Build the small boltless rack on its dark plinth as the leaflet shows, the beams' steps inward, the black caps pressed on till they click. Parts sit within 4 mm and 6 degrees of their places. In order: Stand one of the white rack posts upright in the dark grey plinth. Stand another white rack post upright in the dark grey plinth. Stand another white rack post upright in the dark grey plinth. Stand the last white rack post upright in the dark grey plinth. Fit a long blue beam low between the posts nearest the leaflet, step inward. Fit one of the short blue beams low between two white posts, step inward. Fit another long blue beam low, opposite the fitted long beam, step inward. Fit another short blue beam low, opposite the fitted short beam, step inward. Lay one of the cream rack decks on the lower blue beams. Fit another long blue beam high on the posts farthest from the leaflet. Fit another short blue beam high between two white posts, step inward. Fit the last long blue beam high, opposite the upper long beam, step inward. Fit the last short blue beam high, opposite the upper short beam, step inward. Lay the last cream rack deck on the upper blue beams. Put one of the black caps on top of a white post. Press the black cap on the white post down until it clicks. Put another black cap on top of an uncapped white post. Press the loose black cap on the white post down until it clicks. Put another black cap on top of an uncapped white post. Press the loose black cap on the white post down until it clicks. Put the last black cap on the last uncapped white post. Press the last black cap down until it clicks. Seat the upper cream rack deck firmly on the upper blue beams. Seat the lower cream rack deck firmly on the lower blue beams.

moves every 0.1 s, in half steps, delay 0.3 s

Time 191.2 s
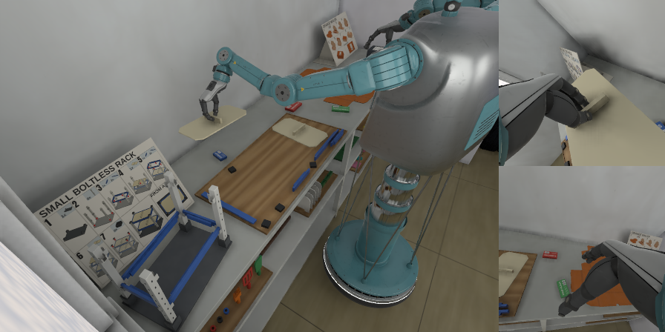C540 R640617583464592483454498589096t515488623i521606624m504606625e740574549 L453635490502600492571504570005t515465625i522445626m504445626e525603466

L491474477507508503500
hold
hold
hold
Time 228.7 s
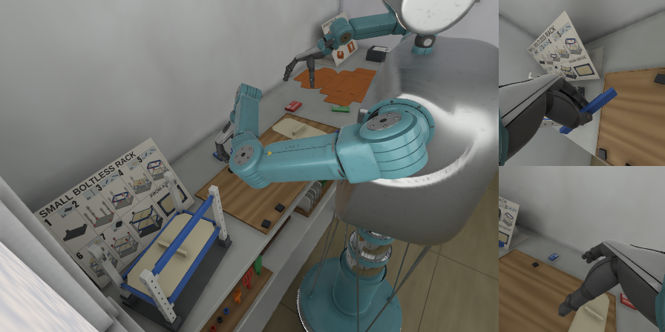C540 R542617512474592469421498561096t515488623i521606624m504606625e646574523 L473648439520597488594484529010t515467624i521441626m504441625e494604379

L435448443495462506500e475426481
L441448441496462508500e481434479
L446452440496462508500e485440479
L454460442497462510500e487448478
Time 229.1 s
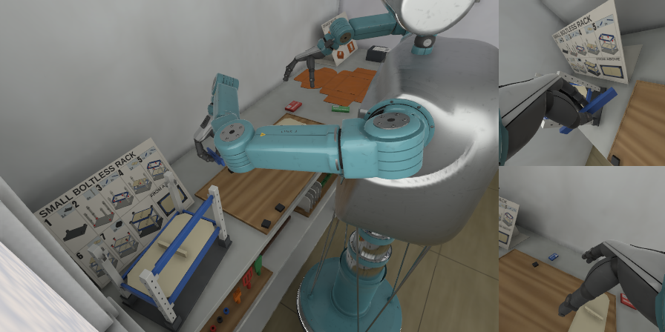C540 R542617512474592469421498561096t515488623i521606624m504606625e646574523 L458635426519598489581490558010t515467624i521441626m504441625e488588376

L461466442498464511500e488454472
L470470440499464513500e490460465
L480472441502464513500e489464461
L497476443505464514500e491462453
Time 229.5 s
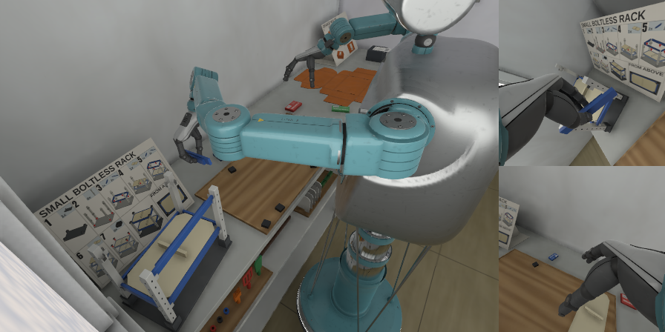C540 R542618512474592469421498561096t515488623i521606624m504606625e646574523 L449628415516598492566496575010t515467624i521441626m504441625e485577371

L509484447506468513500e492466444
L511498453511482509500e492474437
L507518458516498506500e494488429
L503526473514506502500e497488448
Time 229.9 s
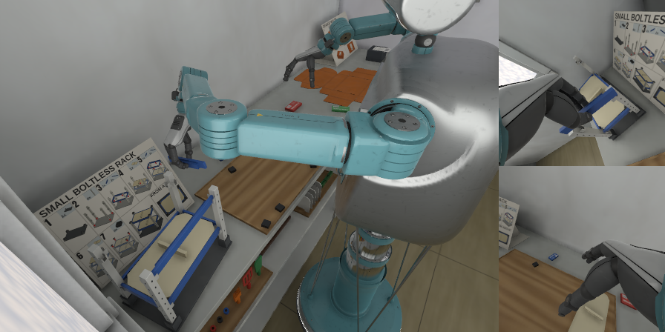C540 R542617512474592469421498561096t515488623i521606624m504606625e646574523 L447623404507600498545498589010t515467624i521441626m504441625e483569361

L500526486508506501500e500488473
L499522496e500498493
L497512500e500500497
hold
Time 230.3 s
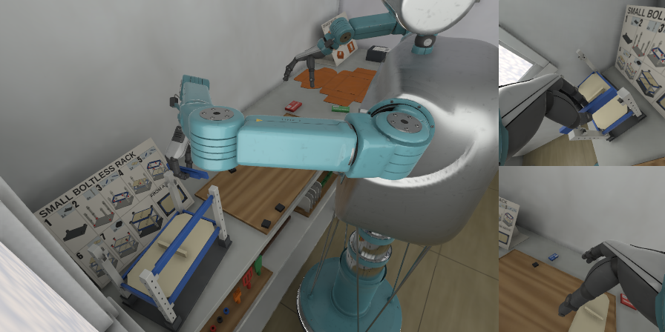C540 R542617512474592469421498561096t515488623i521606624m504606625e646574523 L448627398504600507545492589010t515467624i521441626m504441625e482566350

L500502500
hold
hold
hold
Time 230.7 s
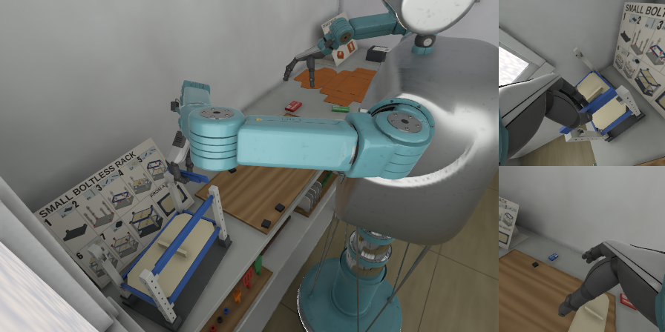C540 R542617512474592469421498561096t515488623i521606624m504606625e646574523 L448629398504600508546491589010t515467624i521441626m504441625e482566350

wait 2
L501500502497502507500
L501502502496502515500
L502502503494500516500
L501504502494500516500
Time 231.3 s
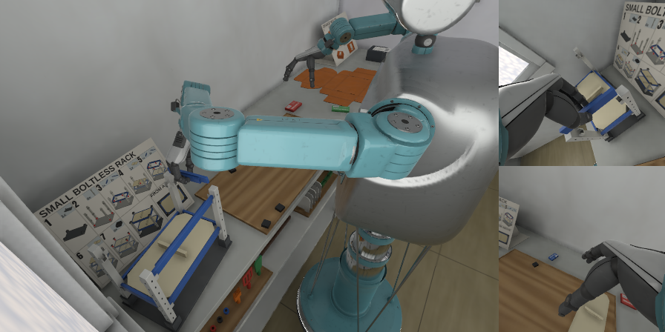C540 R542617512474592469421498561096t515488623i521606624m504606625e646574523 L448629398504600508546492589010t515467624i521441626m504441625e482566350

L503508500497500517500
L504510499504500517500
L503512498508500514500
L503512498508500514500
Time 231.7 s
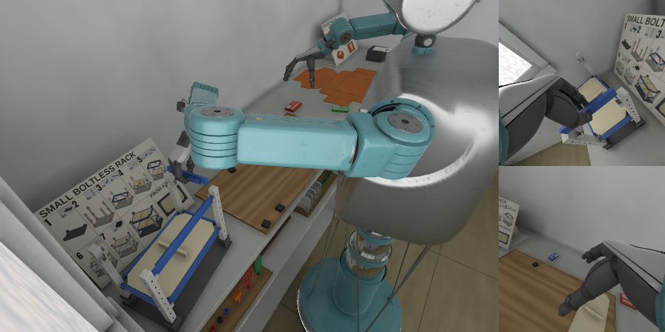C540 R542617512474592469421498561096t515488623i521606624m504606625e646574523 L448630398492600504547501588010t515467624i521441626m504441625e482567351

L507510495505498511500
L509508496503500508500
L506508498500500500500
L502510499496500491500
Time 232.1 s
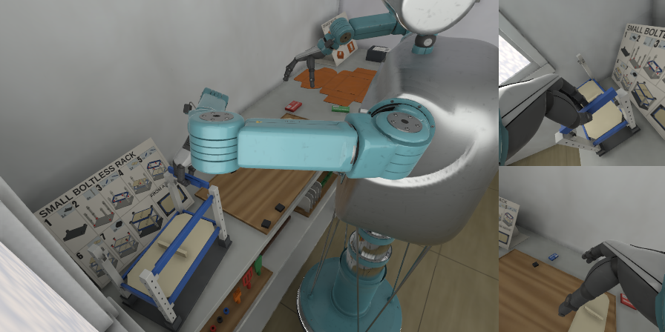C540 R542617512474592469421498561096t515488623i521606624m504606625e646574523 L448632398481598508547502589010t514467624i521441626m504441625e482568348

L498512501492500486500
L495512503491500484500
L495510503494500485500
L496508501495500489500
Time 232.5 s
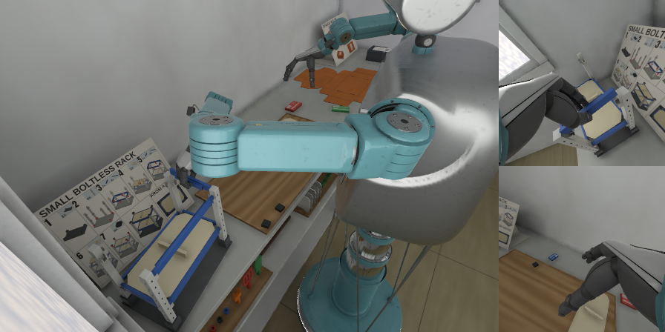C540 R542617512474592469421498561096t515488623i521606624m504606625e646574523 L449634397483598507546502589010t515467624i521441626m504441625e482569349

L498506501497500492500
L498504501498500497500
hold
hold
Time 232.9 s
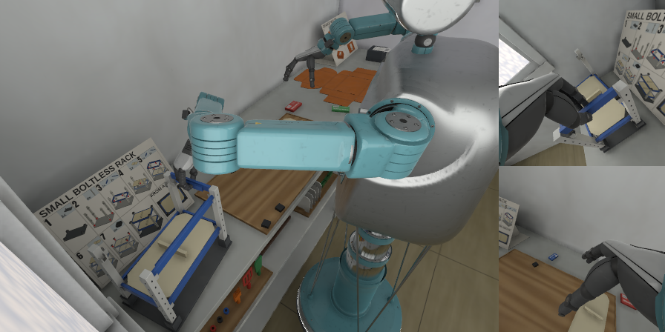C540 R542617512474592469421498561096t515488623i521606624m504606625e646574523 L449636398492600502547501589010t514467624i521441626m504441625e482570352

hold
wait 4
L497504500
L497508500500498497500
L498512501
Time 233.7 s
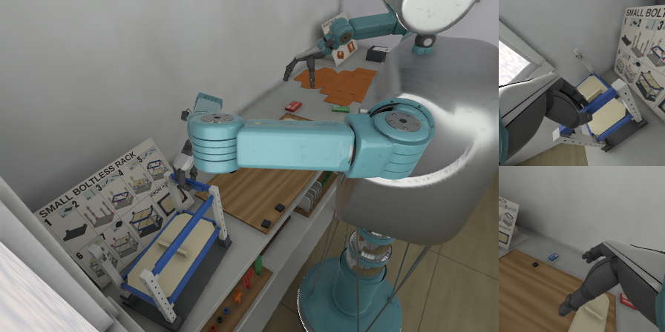C540 R542617512474592469421498561096t515488623i521606624m504606625e646574523 L448637398493600502547501588010t514467624i521441626m504441625e482570352

L501512502
L500512500
L500514500502500499500
L500514500e500502500
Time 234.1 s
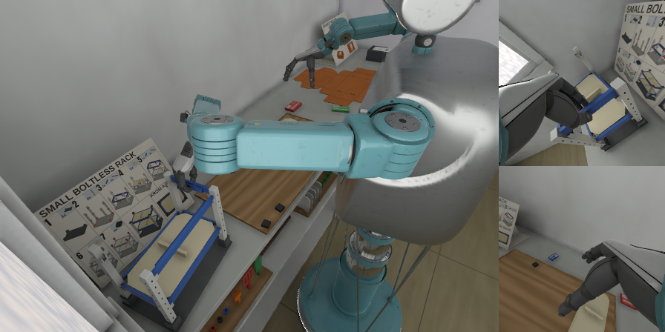C540 R542617512474592469421498561096t515488623i521606624m504606625e646574523 L448639398494600502546501589010t514467624i521441626m504441625e482572353

L500512500e500500500
Le500500500
L500502500
hold
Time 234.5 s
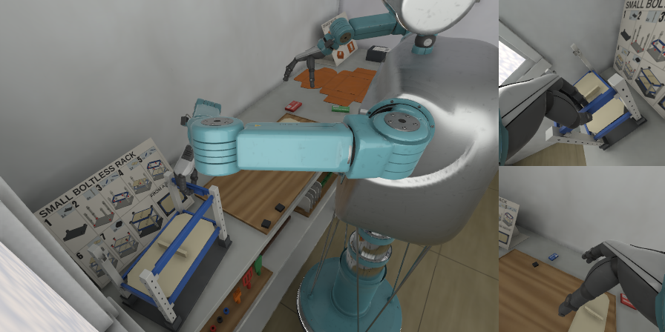C540 R542617512474592469421498561096t515488623i521606624m504606625e646574523 L448642398495600503546500589010t514467624i521441626m504441625e482572353

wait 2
Lt501509500i500488500m500489500
Lt502514500i499489500m500488499
Lt502518499i499489499m501489498
Lt501507500m500494500
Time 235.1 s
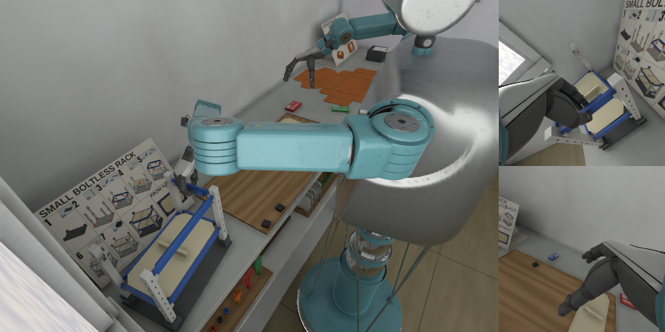C540 R542617512474592469421498561096t515488623i521606624m504606625e646574523 L448642398495600503546500589012t515467624i521440626m504440625e482573353

Lt499497500i501500500m500500501
Lt499492501i501502501m499503502
hold
Lt500496500
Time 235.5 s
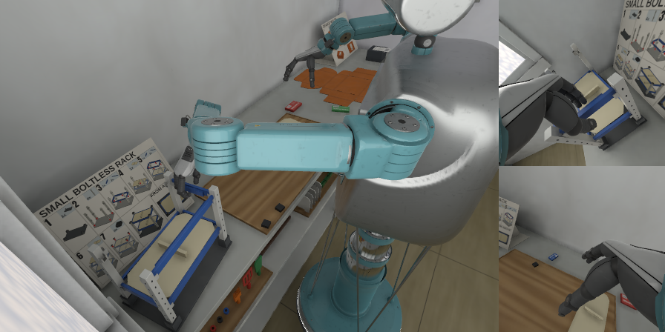C540 R542617512474592469421498561096t515488623i521606624m504606625e646574523 L448642398495600503546500589035t516480624i520430625m504429624e482573353

Lm500501500
hold
Li500501499
hold
hold
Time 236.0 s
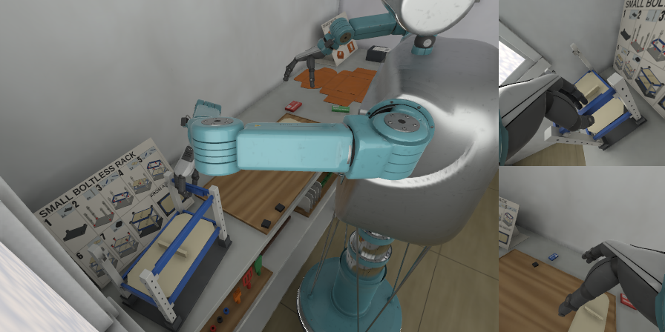C540 R542617512474592469421498561096t515488623i521606624m504606625e646574523 L448642398495600503546500589025t516473624i521433625m504432625e482573353

L500476500500504500500t499503500i500498500m500499500
L503452500500508500500
L507452503500518500500
L508470504499530498500t500501500
L509480506500538497500e502480474
L512484506500540497500e503476473
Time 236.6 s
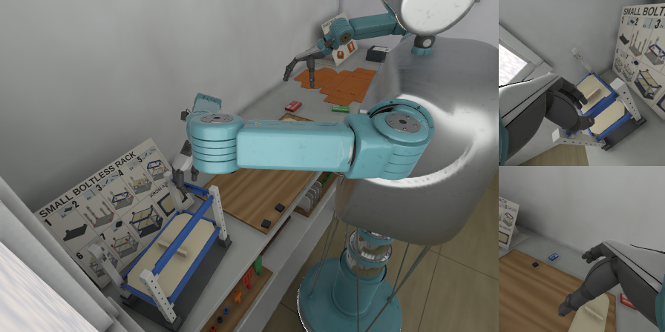C540 R542617512474592469421498561096t515488623i521606624m504606625e646574523 L449635398495600503552500586029t515475624i521431625m504432625e482569351

L516482508500538497500
L516482508499538498500
L519484509499540498500
L520484511500540497500
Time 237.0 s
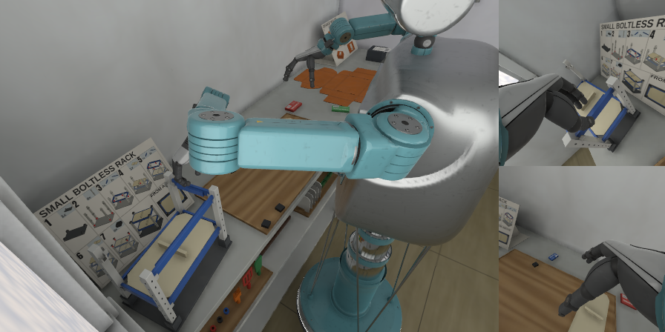C540 R542617512474592469421498561096t515488623i521606624m504606625e646574523 L451631399498600504573499568029t515475624i521431625m504432625e482564345

L521482512500540497500
L521484512499538498500
L521484512499538498500
L522486514499540498500
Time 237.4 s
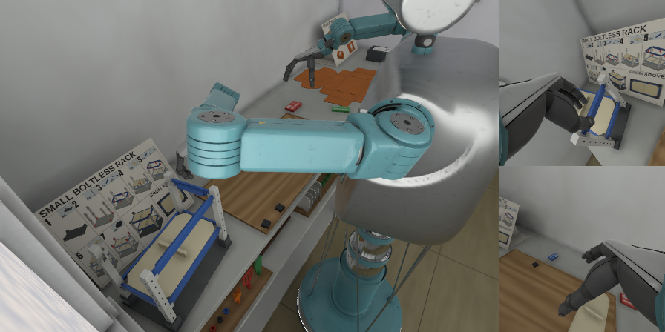C540 R542617512474592469421498561096t515488623i521606624m504606625e646574523 L455627402500600504590498544029t515475624i521431625m504432625e483562340

L525488514499540498500e505488477
L526488513499540498500e506488481
L525488514499538498500e505492479
L525492514499538498500e504496482
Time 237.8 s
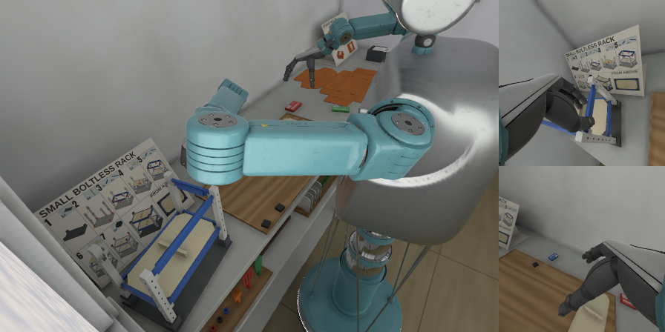C540 R542617512474592469421498561096t515488623i521606624m504606625e646574523 L460624404502600502599498517029t515475624i521431625m504432625e484561336

L525494514499540498500e504498482
L528496515499540498500e504498482
L528496515499538498500e504498485
L528498515499538498500
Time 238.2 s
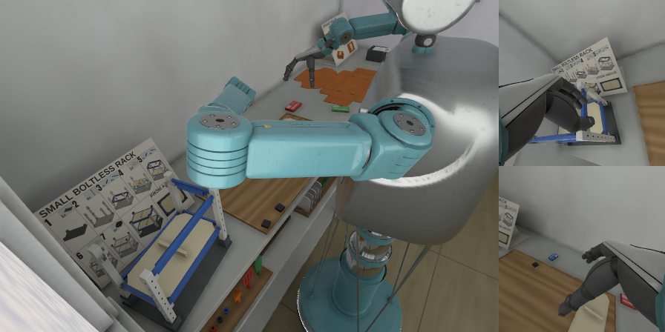C540 R542617512474592469421498561096t515488623i521606624m504606625e646574523 L466623407503600500599497488029t515475624i521431625m504432625e485559332

L526500516499540498500
L526504516499540498500
L525506514499540498500
L525508514497538500500
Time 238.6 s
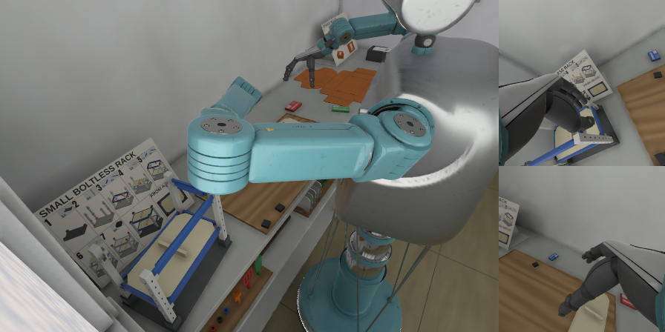C540 R542617512474592469421498561096t515488623i521606624m504606625e646574523 L472622411504600498592496461029t515475624i521431625m504432625e486559329

L525512514498538501500
L526514516500540500500e500504497
L525518514499540498500e500500497
L523520511497540500500
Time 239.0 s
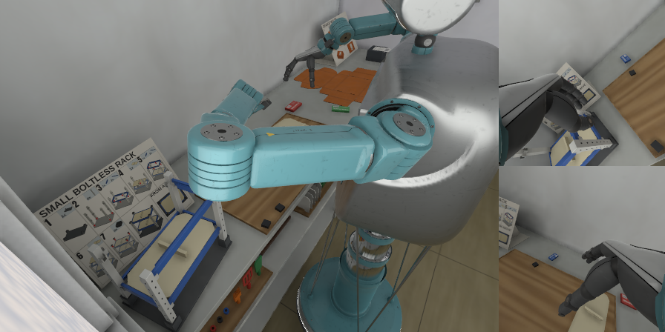C540 R542617512474592469421498561096t515488623i521606624m504606625e646574523 L477624414503600496577495436029t515475624i521431625m504432625e486561328

L521524512498538501500
L521528512500538500500
L520534511500540500500
L519536509498540501500
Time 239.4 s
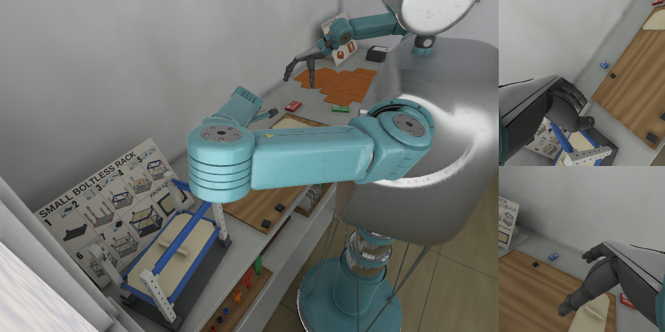C540 R542617512474592469421498561096t515488623i521606624m504606625e646574523 L482628416501600494556494417029t515475624i521431625m504432625e486562328

L517540510498540501500
L514544510498538501500
L513546508498536501500
L512544506498534501500e495510513
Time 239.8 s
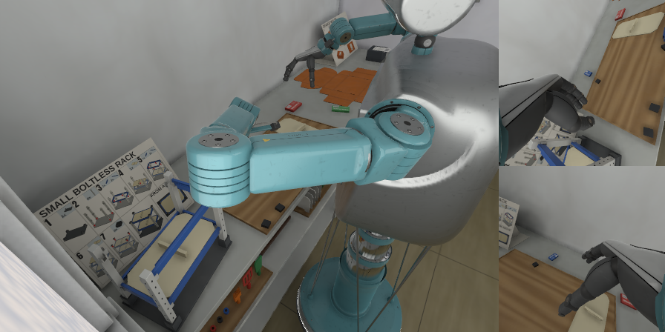C540 R542617512474592469421498561096t515488623i521606624m504606625e646574523 L486637419498600493526493404029t515475624i521431625m504432625e485566329

L508540504500530500500e496510515
L507532503500522500500e496508512
L503518500500512500500
hold
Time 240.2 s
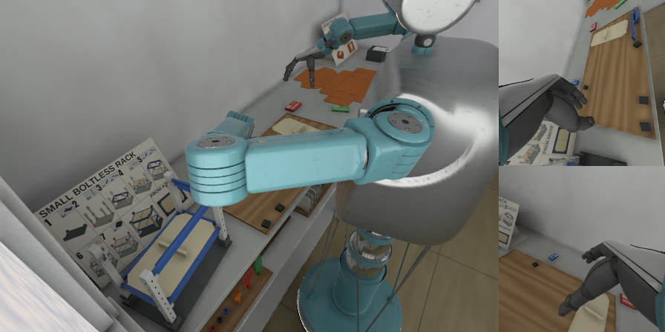C540 R542617512474592469421498561096t515488623i521606624m504606625e646574523 L488644420496600492505493400029t515475624i521431625m504432625e484568332

L500500500
L500500500
hold
B500496496
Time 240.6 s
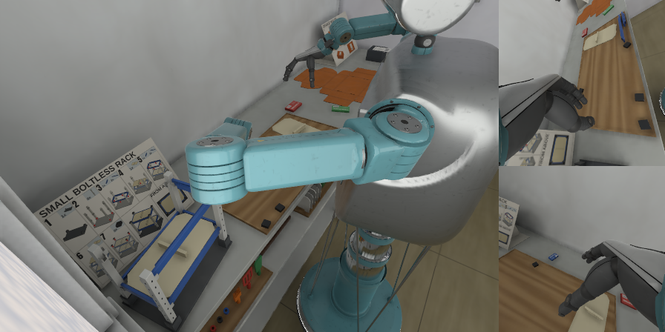C540 R542617512474592469421498561096t515488623i521606624m504606625e646574523 L488647420496600493500493400029t515475624i521431625m504432625e483569333

B499484484
B498468469
B497455456
B497448449
B497449450
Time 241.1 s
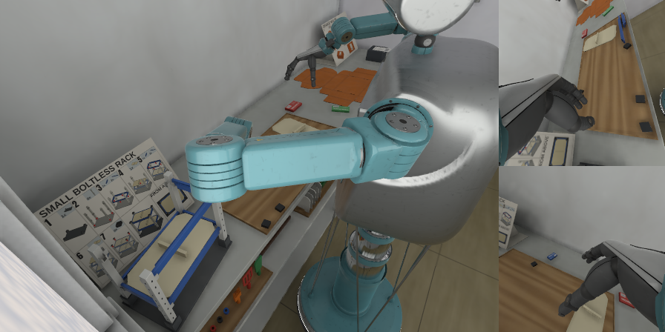C540 R547617516474592471423498564096t515488623i521606624m504606625e656574526 L491647426496600493497493400029t515475624i521431625m504432625e484569344

B497457458
B498471471
B499487486
B501491490
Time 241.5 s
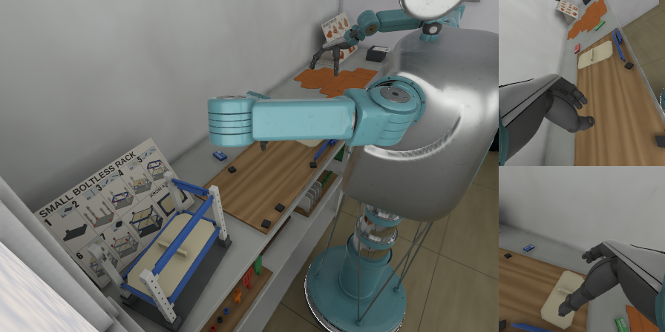C540 R579618542469592474433498574096t515488623i521606624m504606625e686574534 L509647461494600493482492402029t515475624i521431625m504432625e490569379

B504480480
B506464464
B508452453
B508448449
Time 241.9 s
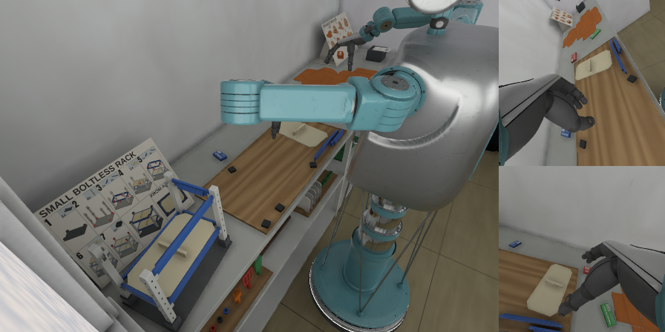C540 R591617549468592477438498578096t515488623i521606624m504606625e696574536 L517647473495600494476493403029t515475624i521431625m504432625e492569391

B507451452
B506461461
B504476476
hold
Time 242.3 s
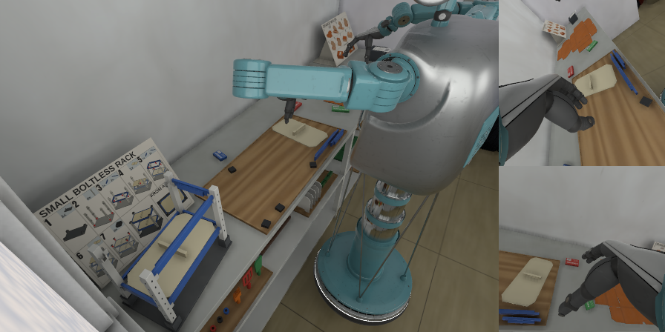C540 R620618568465592481449498586096t515488623i521606624m504606625e724574540 L536647502493600494464492407029t515475624i521431625m504432625e501569427

hold
hold
hold
hold
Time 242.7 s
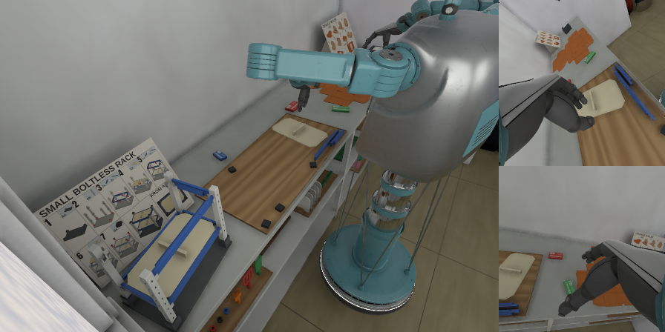C540 R634618575464591483454498589096t515488623i521606624m504606625e733574541 L546647514493600495458492410029t515475624i521431625m504432625e505569437

hold
hold
hold
hold
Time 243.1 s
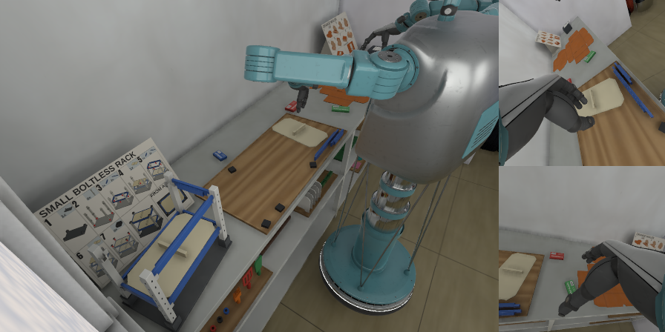C540 R633618575464592483454498589096t515488623i521606624m504606625e732574541 L546647514493600495458492409029t515475624i521431625m504432625e505569436

L504484502502508499500
L507468500503518500500
L509458499504528499500
L512458499504534499500
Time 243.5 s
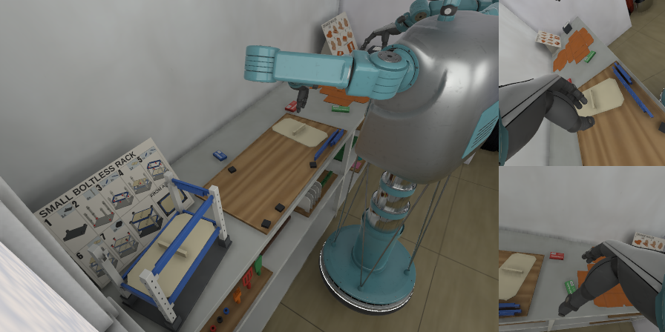C540 R633617575464592483454498589096t515488623i521606624m504606625e732574541 L545647513493600495458493410029t515475624i521431625m504432625e505569436

L514464500504536499500
L520472501504538499500
L522486499504538499500
L524500500506540498500
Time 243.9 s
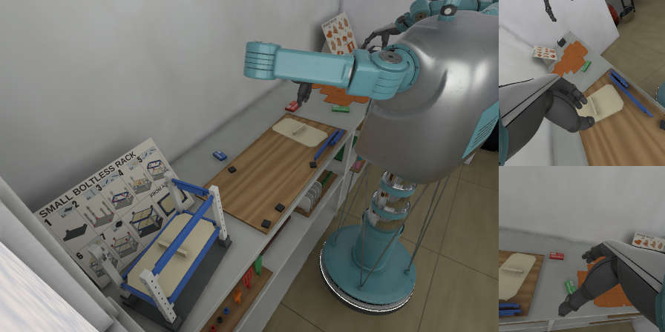C540 R633617574464592483454498589096t515488623i521606624m504606625e732574541 L548638514493600500440496420029t515475624i521431625m504432625e505566435

L524512500506540498500
L527522500504538499500e503522522
L528532502504538499500e506524530
L530540501504540499500
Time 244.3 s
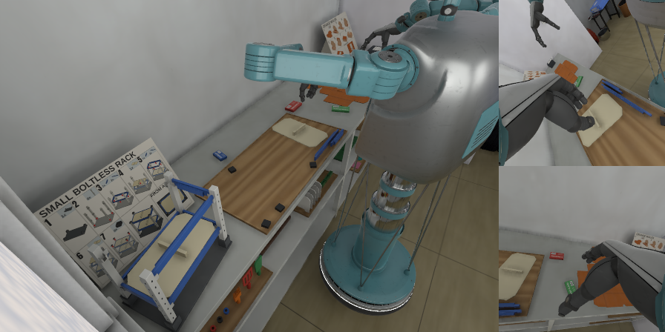C540 R633617574464592483454498589096t515488623i521606624m504606625e732574541 L553636514495600506418499443029t515475624i521431625m504432625e505570437

L530546501507540500500
L529552499507538500500
L530558501506538498500
L530562501504538499500
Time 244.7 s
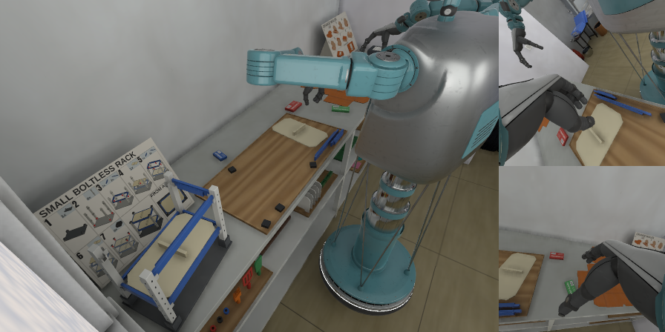C540 R633617575464592483454498589096t515488623i521606624m504606625e732574541 L558643514497599510406501465029t515475624i521431625m504432625e506576443

L528566502506538501500
L527568500507538500500e525544536
L527570500506538498500
L527570500504538499500
